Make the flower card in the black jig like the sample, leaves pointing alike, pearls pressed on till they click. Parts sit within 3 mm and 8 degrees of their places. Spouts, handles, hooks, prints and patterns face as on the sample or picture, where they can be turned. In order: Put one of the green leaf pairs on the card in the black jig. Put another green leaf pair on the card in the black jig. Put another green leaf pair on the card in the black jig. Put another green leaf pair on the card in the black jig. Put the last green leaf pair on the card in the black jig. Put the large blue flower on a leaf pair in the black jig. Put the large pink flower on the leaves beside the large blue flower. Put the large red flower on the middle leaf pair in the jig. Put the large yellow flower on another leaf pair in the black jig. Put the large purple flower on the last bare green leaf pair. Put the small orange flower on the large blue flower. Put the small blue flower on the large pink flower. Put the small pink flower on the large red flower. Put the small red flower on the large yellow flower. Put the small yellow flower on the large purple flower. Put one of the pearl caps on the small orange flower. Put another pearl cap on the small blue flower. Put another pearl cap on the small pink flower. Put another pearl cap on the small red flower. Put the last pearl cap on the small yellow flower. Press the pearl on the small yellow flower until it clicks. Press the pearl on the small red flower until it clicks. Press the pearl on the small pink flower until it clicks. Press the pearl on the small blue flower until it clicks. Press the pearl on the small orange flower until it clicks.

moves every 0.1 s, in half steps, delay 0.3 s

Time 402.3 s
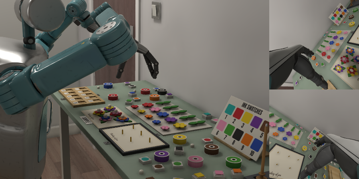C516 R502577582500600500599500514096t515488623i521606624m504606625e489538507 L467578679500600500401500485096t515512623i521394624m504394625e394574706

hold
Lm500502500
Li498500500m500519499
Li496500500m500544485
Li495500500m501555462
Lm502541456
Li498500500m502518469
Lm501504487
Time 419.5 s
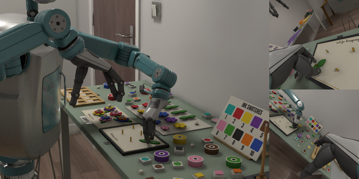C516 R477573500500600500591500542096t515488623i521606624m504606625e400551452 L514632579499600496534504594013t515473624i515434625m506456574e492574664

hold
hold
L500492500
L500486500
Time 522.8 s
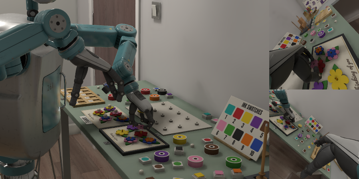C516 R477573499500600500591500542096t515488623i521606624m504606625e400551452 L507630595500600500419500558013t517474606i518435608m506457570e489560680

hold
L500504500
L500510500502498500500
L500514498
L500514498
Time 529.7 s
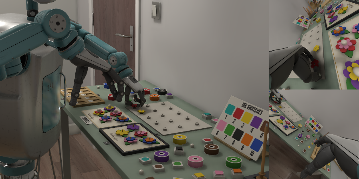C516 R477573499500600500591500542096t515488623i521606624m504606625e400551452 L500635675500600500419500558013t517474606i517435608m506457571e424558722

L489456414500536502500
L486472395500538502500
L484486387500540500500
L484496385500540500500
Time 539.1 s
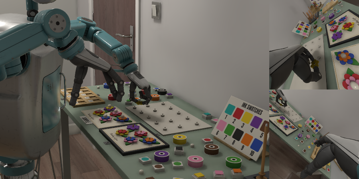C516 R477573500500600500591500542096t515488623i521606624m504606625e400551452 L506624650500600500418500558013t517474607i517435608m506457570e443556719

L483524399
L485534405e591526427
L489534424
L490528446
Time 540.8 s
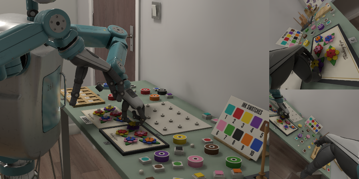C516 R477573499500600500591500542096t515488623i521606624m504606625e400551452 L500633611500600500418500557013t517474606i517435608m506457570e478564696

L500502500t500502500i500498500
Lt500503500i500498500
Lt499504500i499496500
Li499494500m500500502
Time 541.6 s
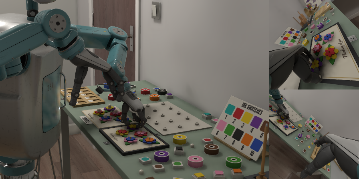C516 R477573499500600500591500542096t515488623i521606624m504606625e400551452 L500635611500600500418500557019t517478606i517431608m506457571e478565696

L500488500m500500501
L500484500
L506472496500496500500t501495500i500505500
L518454489500488498500e517474485
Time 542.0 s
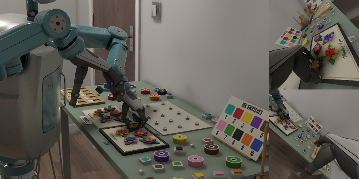C516 R477573499500600500591500542096t515488623i521606624m504606625e400551452 L500634611500600500418500557021t516479606i517428607m506457574e478565696

L537448473500478500500e533470465
L559452458500470500500i500502500e546472444
L576466449500468500500t500499500
L584480443500466500500t500500499i501503499m500500499
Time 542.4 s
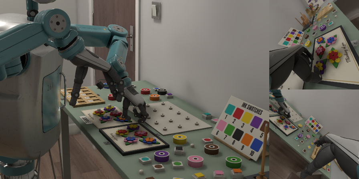C516 R477573500500600500591500542096t515488623i521606624m504606625e400551452 L501628610500600500416500554016t517475606i517431607m506457574e479562695

L586492441500466500500t500501500i500501500m500499500
L588498439500466498500t500498499i500502499
L588506441500466498500t500499501i499499501m500500501e531506405
L588516441500466498500i500499501e525510401
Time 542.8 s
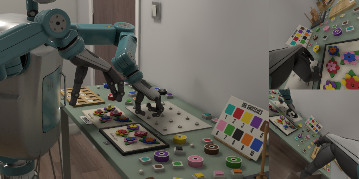C516 R477573499500600500591500542096t515488623i521606624m504606625e400551452 L516621600500600500406500533013t517473606i517434607m506457574e489558681

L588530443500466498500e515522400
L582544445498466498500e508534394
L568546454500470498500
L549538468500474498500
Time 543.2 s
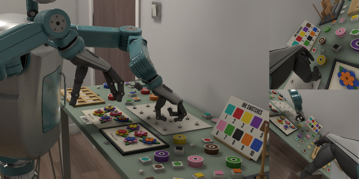C516 R477573499500600500591500542096t515488623i521606624m504606625e400551452 L534622588500600500400500509012t517473607i517434608m506456575e496560661

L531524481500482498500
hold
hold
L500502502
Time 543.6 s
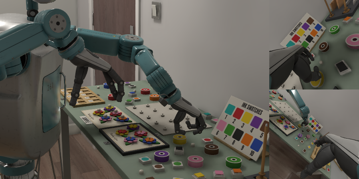C516 R477573499500600500591500542096t515488623i521606624m504606625e400551452 L549630578499600500401499487013t517473607i518433608m506457575e496566642

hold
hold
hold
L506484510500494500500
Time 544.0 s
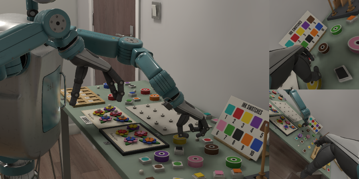C516 R477573500500600500591500542096t515488623i521606624m504606625e400551452 L550631577500600500401500483013t517473607i518433608m506457575e496567639

L511470522500488500500
L517470539500484500500
L520484553500480500500
L524506561500478500500
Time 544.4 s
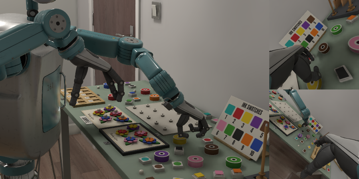C516 R477573499500600500591500542096t515488623i521606624m504606625e400551452 L550631578500600500402500482013t517473607i518433608m506457575e496567639

L524524559500478500500e499506522
L520528547500482500500
L513522530500486500500
L505512516500492500500
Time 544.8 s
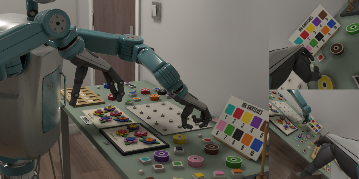C516 R477573499500600500591500542096t515488623i521606624m504606625e400551452 L555627588500600500405500469013t517473607i518433608m506457575e496565644

L502504506
hold
hold
hold
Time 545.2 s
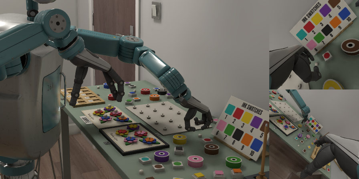C516 R477573499500600500591500542096t515488623i521606624m504606625e400551452 L557632595500600500409500459013t517473607i518433608m506457575e496567646

hold
L500500498
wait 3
L500498502500490500500
L500496502500482500500
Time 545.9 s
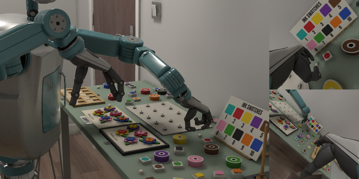C516 R477573499500600500591500542096t515488623i521606624m504606625e400551452 L558632595500600500409500459013t517473607i518433608m506457575e496567646

L500494504500474500500
L502496508500468500500
L502498510500466500500
L502502508500466500500
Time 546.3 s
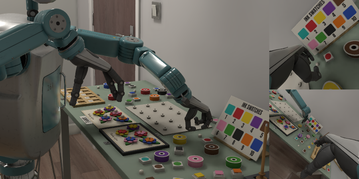C516 R477573499500600500591500542096t515488623i521606624m504606625e400551452 L558631596500600500413500451013t517473607i518433608m506457575e496567644

L502504510502466500500
L502504508502466500500
L502504506500470500500
L500502504500478500500
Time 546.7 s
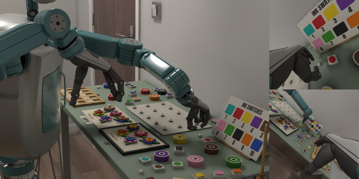C516 R477573499500600500591500542096t515488623i521606624m504606625e400551452 L558631597500600499427500431013t517473607i518433608m506457575e495568638

L500502502500488500500
hold
L500500500
hold
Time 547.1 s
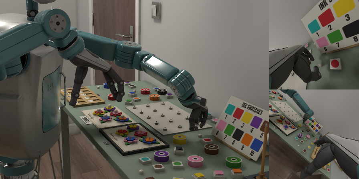C516 R477573499500600500591500542096t515488623i521606624m504606625e400551452 L558632599500600500442500419013t517473607i518433608m506457575e494569631

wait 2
L506510496
L512522494
L508528494502500500500
L504526498
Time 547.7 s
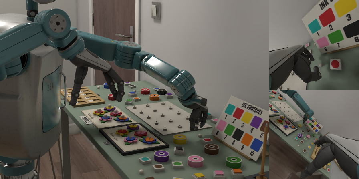C516 R477573499500600500591500542096t515488623i521606624m504606625e400551452 L558632599500600500442500418013t517473607i518433608m506457575e494569631

L500522500
L500516500
L500510500
L500506500
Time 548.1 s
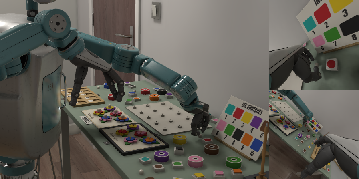C516 R477573499500600500591500542096t515488623i521606624m504606625e400551452 L560637598500600501442500418013t517473607i518433608m506457575e492572625

hold
hold
Lt500497500i500503500
Lt500495500i500505500
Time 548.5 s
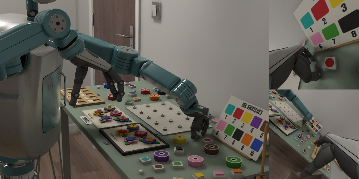C516 R477573499500600500591500542096t515488623i521606624m504606625e400551452 L560639598500600501442500418013t517473607i518433608m506457575e491573624

Li500505500
Li501505500
Li501505500
Lt501498500i501505500
Lt501501499i500501499
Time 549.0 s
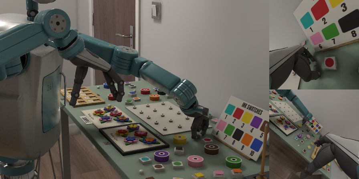C516 R477573499500600500591500542096t515488623i521606624m504606625e400551452 L560639598500600501442500418007t517469607i518437608m506457575e491573624

Lm500500499
Lt500501499m500500498
Lt500499500i500501500
Lt500499500i500502500m500500498
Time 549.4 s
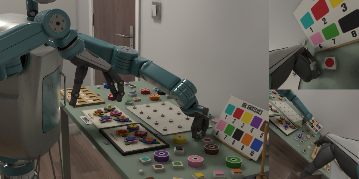C516 R477573499500600500591500542096t515488623i521606624m504606625e400551452 L560639598500600501442500418004t518468607i519441608m506457575e491573624

hold
L500498500
L500492500
L500484500
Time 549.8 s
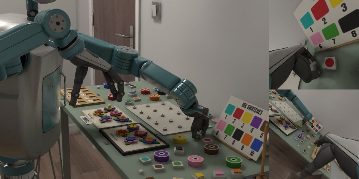C516 R477573499500600500591500542096t515488623i521606624m504606625e400551452 L560639598500600501442500418004t518468607i518441608m506457573e491573624

L500474500
L500464500500502500500e511476520
L492450496500510500500e519466541
L478438491500520500500e522462559
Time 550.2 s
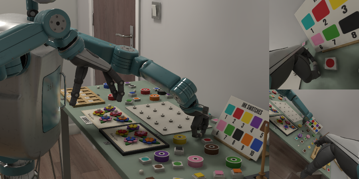C516 R477573499500600500591500542096t515488623i521606624m504606625e400551452 L560638598500600501442500418004t518468607i518442608m507457572e491573625

L463440485500530500500
L449452480500536502500
L437472476500540502500
L433486474500540502500
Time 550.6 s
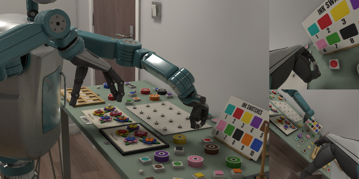C516 R477573499500600500591500542096t515488623i521606624m504606625e400552452 L558628597501600501437501423004t518468607i518442608m507457572e495566633

L433498472500540502500
L433500472500540502500e501494530
L433502472500540502500e501492524
L433502472500540502500e499494520
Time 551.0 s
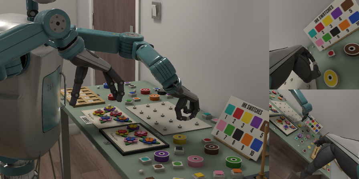C516 R477573499500600500591500542096t515488623i521606624m504606625e400551452 L546621592501600501418501443004t518468607i518442608m507457572e497563645

L433510472500540502500e497502516
L433520474500540500500e498508512
L437534476500538500500e498516510
L443542476500538502500e498520508
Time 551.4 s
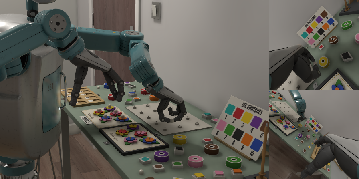C516 R477573499500600500591500542096t515488623i521606624m504606625e400552452 L532621586500600501405500469004t518468607i518442608m507457572e497562650

L455538480500534502500e498516506
L470526489500526500500
L484514495500514500500
hold
